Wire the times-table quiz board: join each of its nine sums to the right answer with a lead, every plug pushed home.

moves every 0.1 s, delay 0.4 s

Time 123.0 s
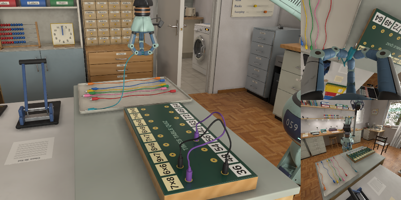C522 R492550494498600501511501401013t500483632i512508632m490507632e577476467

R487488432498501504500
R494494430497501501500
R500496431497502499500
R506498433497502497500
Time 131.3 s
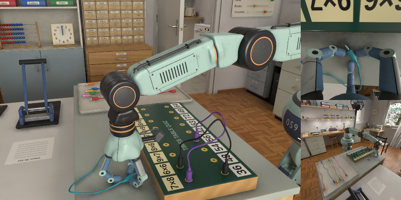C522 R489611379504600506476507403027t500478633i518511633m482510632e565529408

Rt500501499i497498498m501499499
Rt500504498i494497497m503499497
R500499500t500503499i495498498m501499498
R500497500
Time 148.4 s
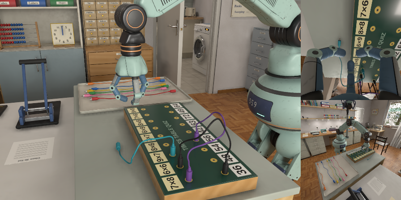C522 R489576427500600500599500488027t500478632i519511632m481511633e563480462

R485538485
R489531489
R493521493499500501500
R497511497
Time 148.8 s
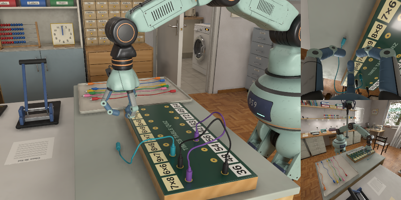C522 R483586421501600501600499508027t500479632i519511632m481511633e558493458

hold
hold
R501507499502500501500
R501514498504500501500
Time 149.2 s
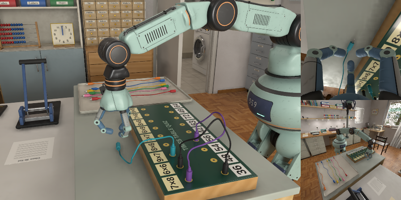C522 R479598417500600500600500508027t500479632i519511632m481511633e554510454

R501518498505499501500
R501518498505499501500
R501517499504500501500
R500514499503500500500
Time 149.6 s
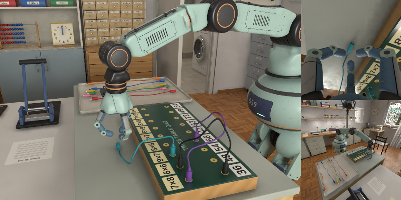C522 R479600417500600501600500508027t500479632i519511632m481511633e554512454

R500511500502500500500
R500509500
hold
hold
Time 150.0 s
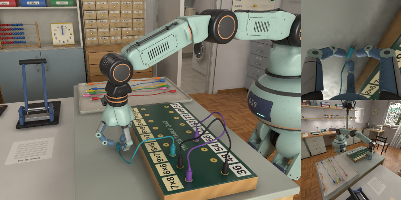C522 R479607416498600508600501509027t500479632i519511632m481511633e554520451

R500501500
hold
hold
R501501501m499501501
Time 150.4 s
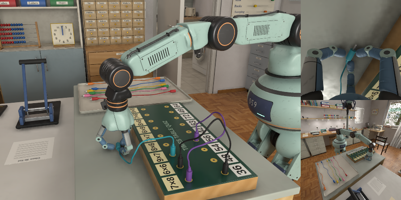C522 R479611416498600509600501509027t500479632i519511632m482510632e554525450

R502502502
Rm499501502
Rm499502502
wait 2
Rt500505500i496498500m503499501
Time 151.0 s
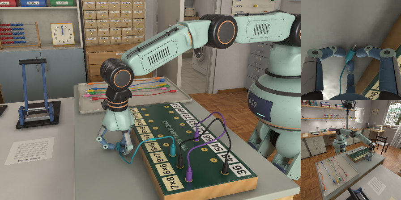C522 R480611416498600509600501509026t500478632i519511632m482510631e554523450

Rm504499501
hold
Rt500504500i496498500m504499501
Rt500499500i496498500m499501501
Rt500500499i499499499m501500500
Rt500501498i498498498m502498499
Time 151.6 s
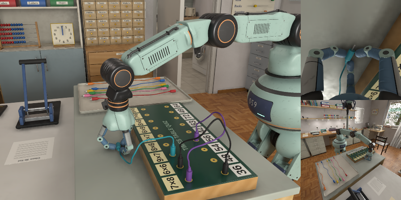C522 R480611417498600509600501509021t500482632i516509632m483509631e554523451

hold
R500500501t500503499
R500497501
R499494500
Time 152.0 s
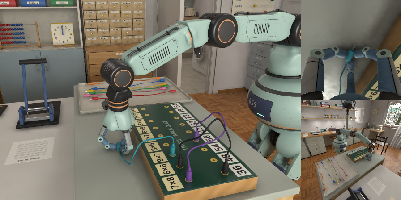C522 R480611417498600509600501509018t500482633i513508633m485508632e554523451

R500491499i498498499m502498499
R500486500i499498499
R500478500499500500500m501498499
R500471500i500498500
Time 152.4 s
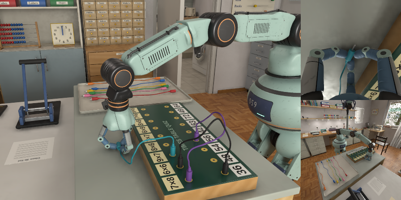C522 R480611417498600509600501509016t500483632i513508632m486508631e554522451

R501467500499500500500
R501469501498511500500
R500475502498532500500
R500481503498545500500
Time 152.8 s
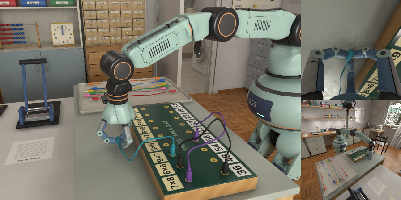C522 R480606417498600509600501509016t500483632i513508632m487508631e554517451

R500482503498550500500
R500482503498550500500i499498499
R499485505498550501500i498498499m501497499
R500491508499551501500
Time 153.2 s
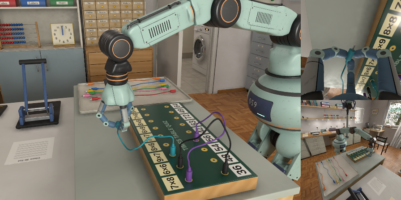C522 R480591417499600507599501487016t500483632i514508632m487508631e555508452

R500497511499550501500t500503498
R500506512499542501500i499498499
R499514510499529501500
R499525506499516501500
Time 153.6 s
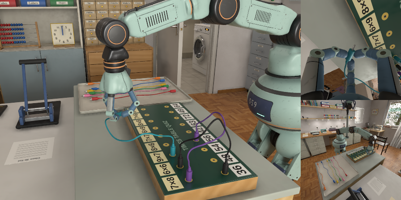C522 R480584418503600503563501422016t500483632i513508632m487508631e555505455

R499536502500507502500
R500539500
R500534500500499502500
R500523500t500503499i497498498m503499499
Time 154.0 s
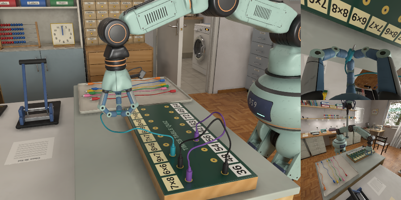C522 R480586423503600500506500400016t500483632i513508632m486507632e555501458

R500510500
hold
hold
Ri499499499
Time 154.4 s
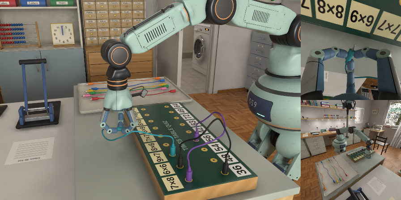C522 R479601424500600500500500400016t500483632i513508632m486507632e553506457

R503500501t500504498i497498498m503497498
R509502502i496497498m504497498
R511502502
R508501502t500505498
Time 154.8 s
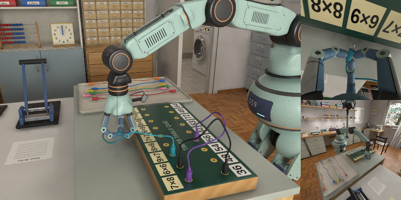C522 R479604424500600500501500400015t500483633i512508632m487508632e553508457

R505498501
R503496501
R502494501t500506497i498496498m505496497
R503494501i497495497
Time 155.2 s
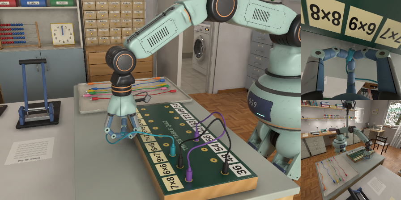C522 R482604424500600500501500400014t500483633i511508631m488508632e554504457

R504494501t500507496i496494496m506495496
R504494501
R505494501
R506495501
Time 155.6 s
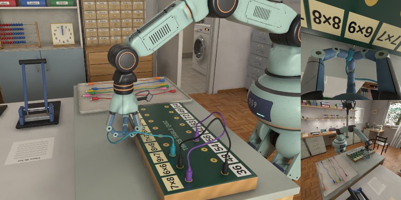C522 R483603425499600500501500400012t500484633i509509632m488508632e554501458

R506496502
R506497502
R505498502
Ri498497498m505496497
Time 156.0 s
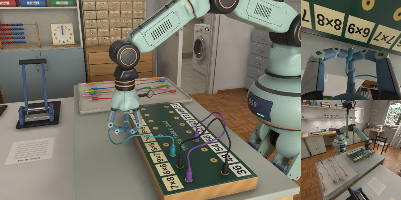C522 R484600425499600500501500400011t500484633i508509631m489508631e555498458

R500499500
Rt500504498i498499500m505496497
hold
hold
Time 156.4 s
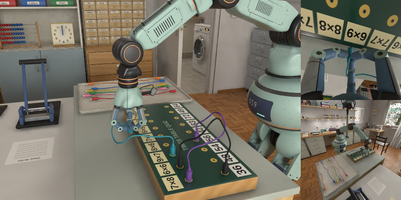C522 R487599426500600500501500400009t500485633i508505630m489508632e557494458

R489499497500498500500t500505497i497498498m506495495
R478496494500495500500i496498498m507494495
R473487493500491500500
R475475494500488500500
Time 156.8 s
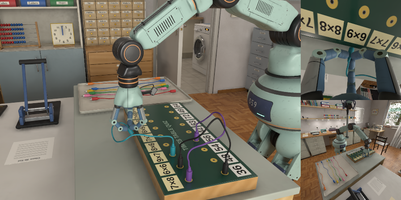C522 R487598426500600500501500400008t500487632i508504630m489508633e557494458

R485461497500487500500t500506497m507494494
R496450499500487501500i495497497m508494493
R503445501499486502500
R509448502499487502500t500507496m509493493
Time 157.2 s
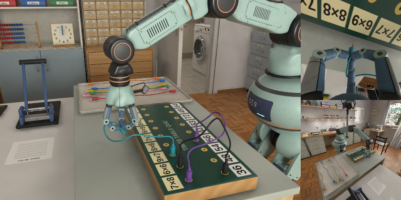C522 R479596424500600500508500400008t500487632i508504630m489508634e554503458

R527462506500496500500
R546477510501505498500
R558489514501510498500i494496496m510493491
R563497515501513499500t500508495i493496496m511492491
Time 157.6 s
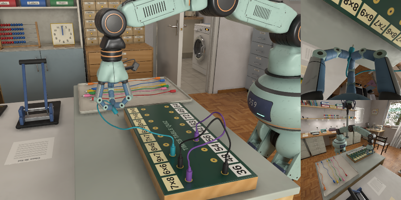C522 R476576423498600499529500404008t500487633i508504630m489508634e555498459

R565500516500514499500
R563502515500513499500
R559511513500513499500
R550522511500511499500
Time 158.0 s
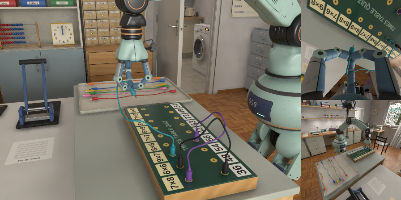C522 R493564427499600499526500403008t500487633i508504630m488508634e568472463

R530536507500507498500
R512545503
R502541500
R499529500
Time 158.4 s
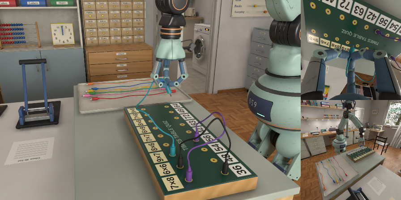C522 R520565434499600500506500400008t500487633i507504630m488508634e585453469

R500515500
hold
hold
R500500500
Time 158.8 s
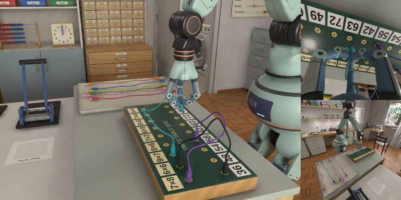C522 R528582436500600500500500400008t500487633i508504631m488507634e581457466

hold
hold
hold
hold
